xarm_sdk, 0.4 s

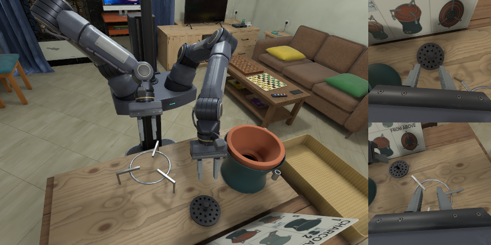R 509 -155 1043, 64 -13 -76, -19 -98 0, 30. L 689 -7 980, 41 -9 -91, -26 -97 -2, 40. Base. Camera 998 -257 1526, -69 33 -64, 39 92 5
right.set_servo_cartesian([508.9, -155.5, 1043.5, 179.7, -40.9, -10.8])
right.set_gripper_position(236)
left.set_servo_cartesian([689.5, -7.4, 980.3, -179.0, -24.7, -15.5])
left.set_gripper_position(311)
base.move(0.0, 0.0, 0.0)

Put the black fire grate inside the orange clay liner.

right.set_servo_cartesian([443.9, -116.5, 992.6, 180.1, -39.2, -27.8])
left.set_servo_cartesian([710.7, -13.3, 946.0, -180.0, -22.1, -19.8])
